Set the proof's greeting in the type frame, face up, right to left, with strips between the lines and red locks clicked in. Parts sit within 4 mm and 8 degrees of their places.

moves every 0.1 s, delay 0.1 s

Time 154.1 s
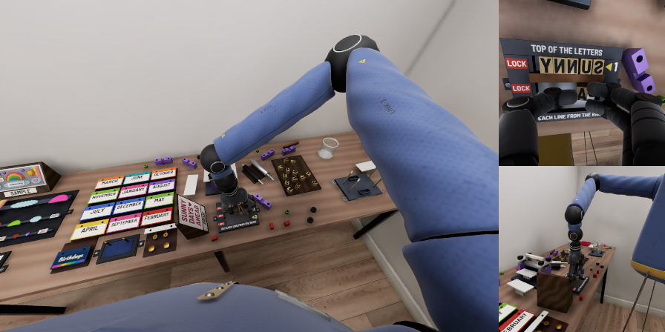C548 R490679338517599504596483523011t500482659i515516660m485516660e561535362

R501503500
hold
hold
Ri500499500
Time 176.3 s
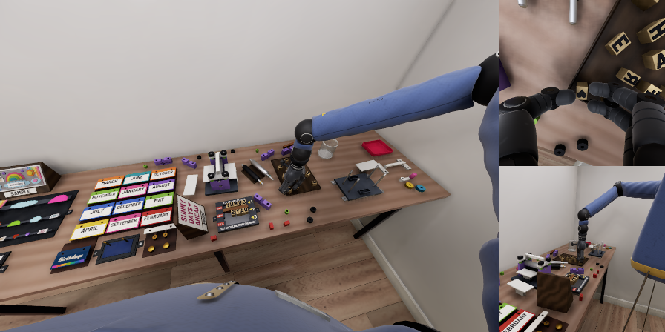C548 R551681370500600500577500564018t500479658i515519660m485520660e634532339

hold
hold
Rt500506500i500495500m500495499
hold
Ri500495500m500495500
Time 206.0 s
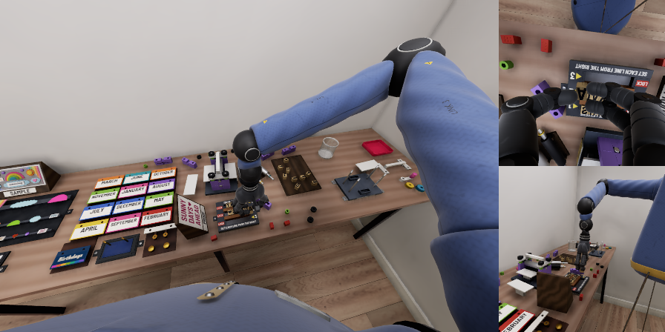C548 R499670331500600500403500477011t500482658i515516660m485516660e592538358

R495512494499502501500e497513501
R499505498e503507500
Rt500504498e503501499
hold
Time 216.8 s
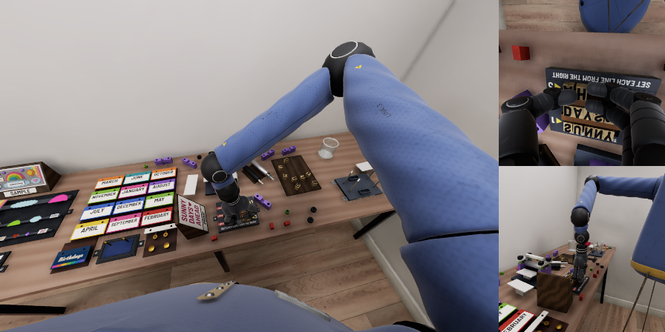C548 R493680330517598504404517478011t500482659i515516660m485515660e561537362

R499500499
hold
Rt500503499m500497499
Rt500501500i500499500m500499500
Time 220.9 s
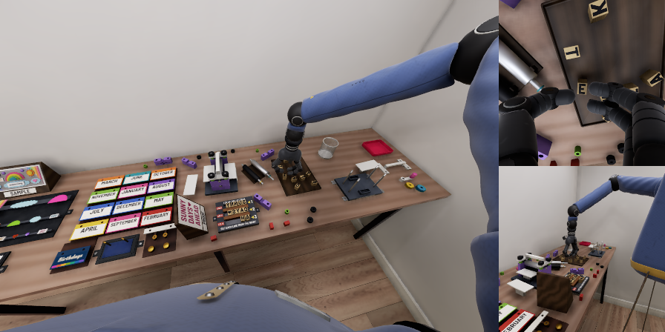C548 R548675393500600499600500493018t500478659i515519660m485519660e621523345

hold
hold
R498504499e503510501
R498508498501500499500e504518502
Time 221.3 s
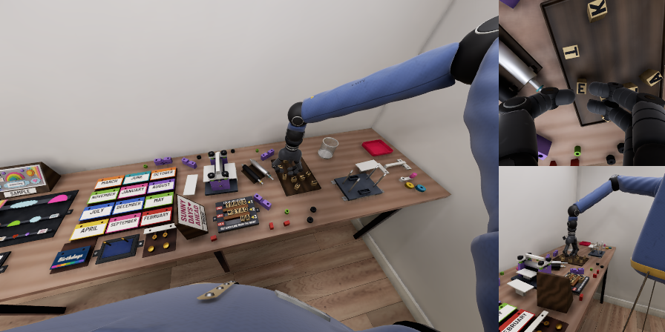C548 R548676393500600499600500493018t500478659i515519660m485519660e621524345

R499511498e505521502
R499511499e506521501
R499509498
R499505499
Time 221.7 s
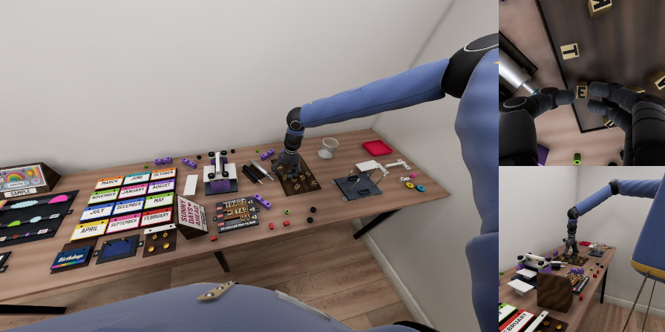C548 R548681393500600500600500493018t500478659i515519660m485519660e623531345

R498501499
hold
R499499499
hold
Rt500504500i500496500m500496500
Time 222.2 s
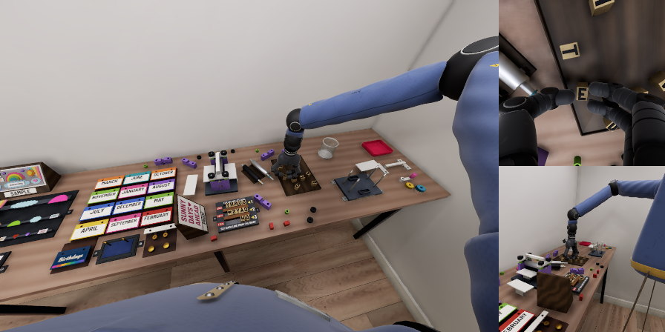C548 R548682393500600500600500493018t500478659i515519660m485519660e623532345

Rt500505500i500495500m500495500
Rt500505500i500495500m500495500
Rt500499500i500499500m500499500
Rt500501499i500499499m500499499
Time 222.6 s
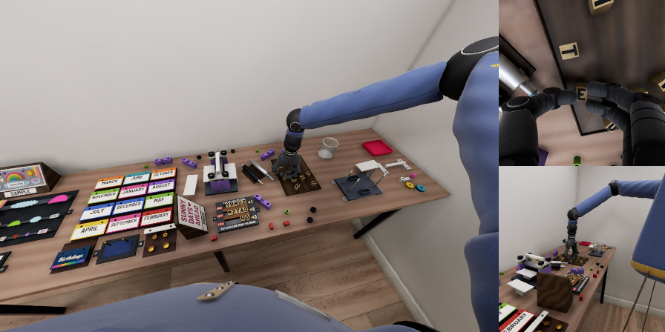C548 R548682393500600500600500493011t500482659i515516661m485516661e623532345

Rt500502498i500498498m500498498
hold
Rt500503498i500497499m500497499
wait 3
R499498499
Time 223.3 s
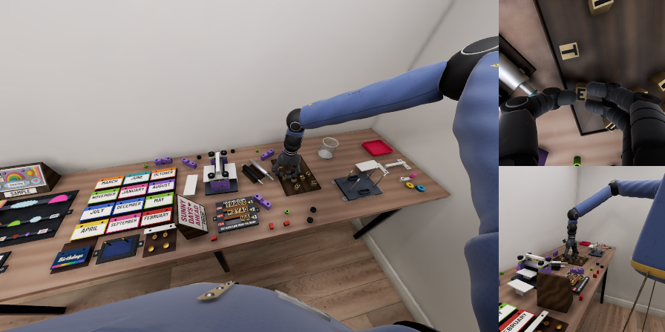C548 R548682393500600500600500493011t500481658i515515660m485515660e623532345

R499492499
R498484499
R498474498
R496468497500503500500
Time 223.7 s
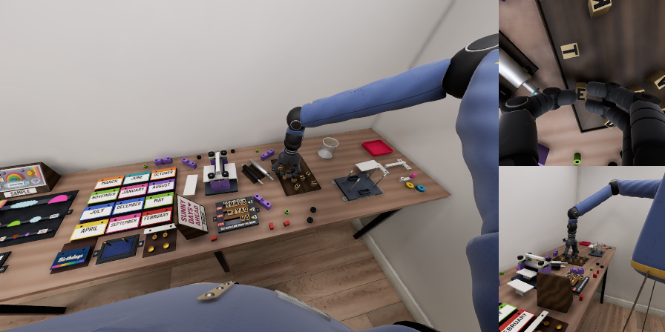C548 R548677392500600500600500493011t500481658i515515660m485515660e624528344

R489472489500514499500
R480479480500524498500e494495502
R475487475501530498500e491502505
R473493474501533498500e490508507
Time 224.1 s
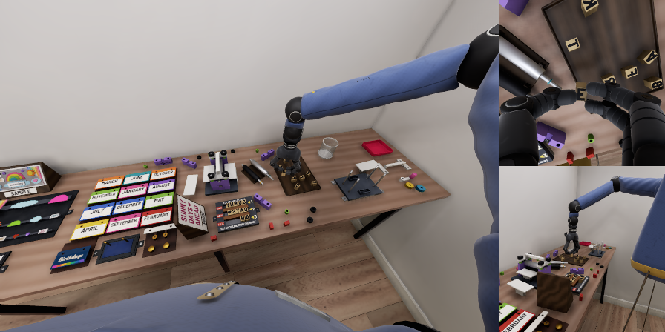C548 R542666387502600501595498468011t500481658i515515660m485515660e623524344

R473497473501534499500e488510508
R473497473501534499500e488510508
R473497472501534498500e484510510
R473497473502534498500e483510510
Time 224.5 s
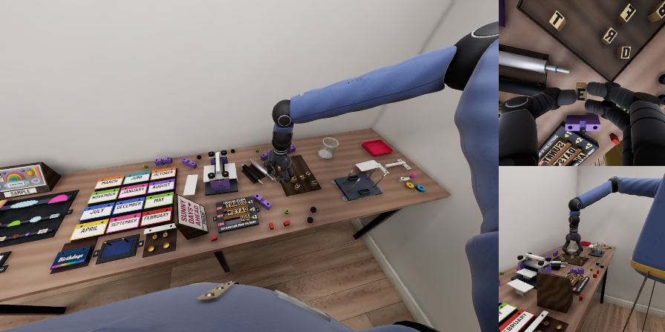C548 R531665375504600501565498424011t500481658i515515660m485515660e617528348

R472497473502534499500e481511510
R472498472502534499500e481510510
R472498473503534499500
R473500472503534498500
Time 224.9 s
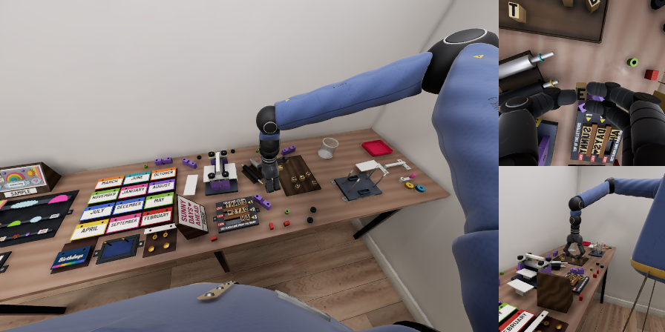C548 R520664363507600502518500402011t500481658i515515660m485515660e608532352

R473499473503533499500e470498510
R473500474503533499500e465487509
R473500473503534499500e467497509
R473501473504534499500e464496508
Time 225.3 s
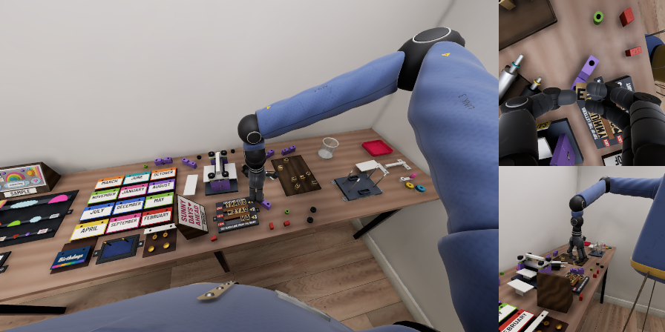C548 R508664351510599502467506406011t500481658i515515660m485515660e592529357

R474502473504534499500e460490507
R473502472504533499500e463499507
R472502473504534500500e461497505
R474503473505533500500e458492503
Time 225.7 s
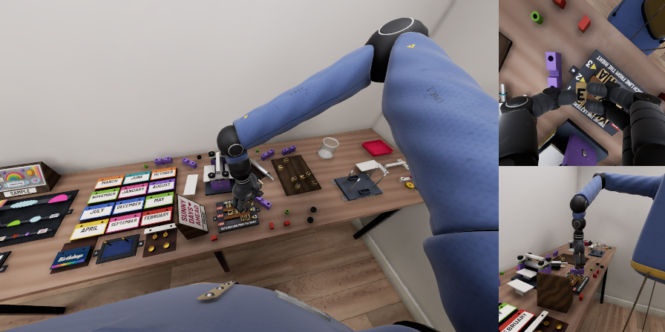C548 R497666339513599503425512435011t500481658i515515660m485515660e573527360

R476505475505530499500e464502504
R479508478503526500500e472515503
R486511487502517500500
R494511494501508500500
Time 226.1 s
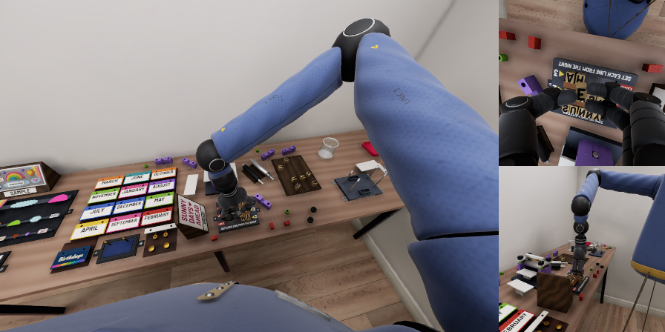C548 R488669329515599503405515473011t500481658i515515660m485515660e560529361

R498507497
hold
hold
hold
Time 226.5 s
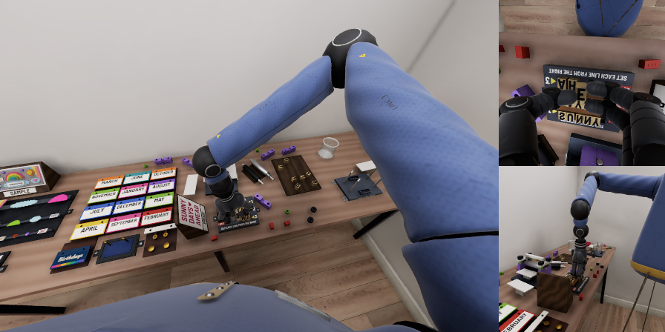C548 R487671328515599503404515477011t500481658i515515660m485515660e559531361

R499502499500501500500
R498506498501502500500
R498507498
R499506499
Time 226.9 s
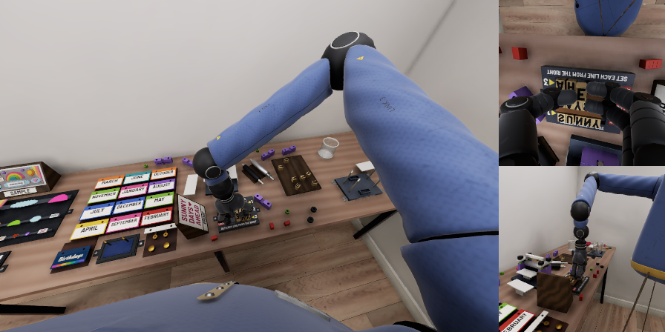C548 R487674328515599503404515478011t500481658i515515660m485515660e558533362

R499505500
R499504500
R499504500
R499505500
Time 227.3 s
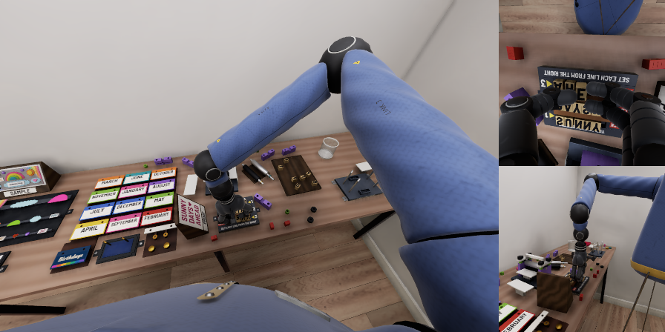C548 R487676328515599503404515478011t500481658i515515660m485515660e558536362

R500506499
R501507499
R502505500
R502502500
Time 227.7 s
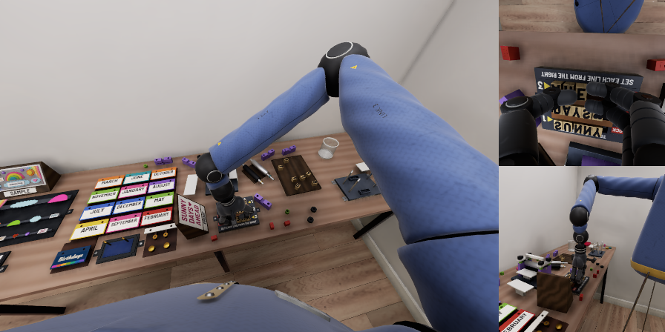C548 R488679329515599503404515478011t500481658i515515660m485515660e558538362

R501500499
hold
hold
Rt500502499i500498499m500498499
Rt500501500i500499500m500499500
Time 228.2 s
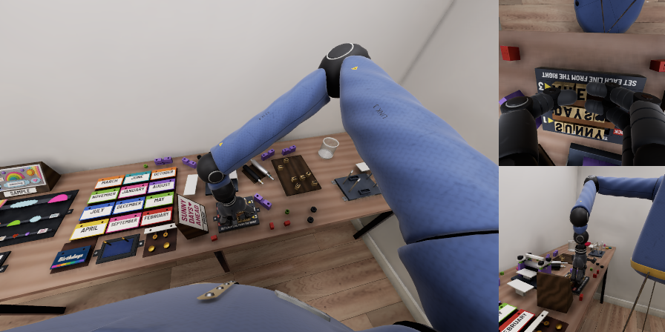C548 R488679328515599503404515478011t500481658i515515660m485515660e559538362

Rt500499500i500501500m500501500
Rt500498500i500502500m500502500
Rt500497500i500504500m500504500
Rt500498500
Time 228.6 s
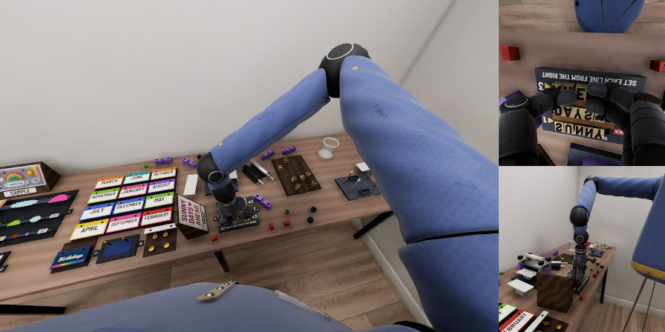C548 R488679329515599503404515478015t500480658i515517660m485517660e559538362

hold
hold
R499498499
R499492499
R501484501500499500500
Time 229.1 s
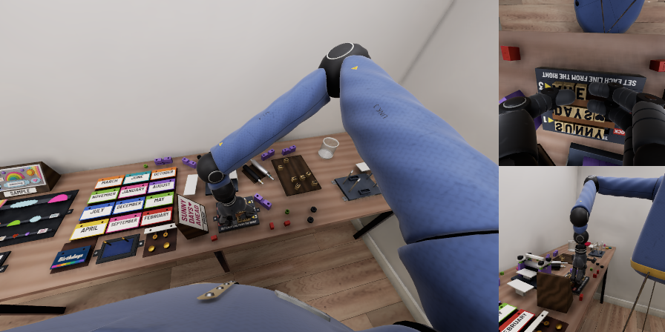C548 R488677328515599503404515478018t500479658i515519660m485519660e559537362

R510480508499493500500
R523482516497486500500e534478496
R536488525496478501500e548479493
R546494532496472501500e558483490
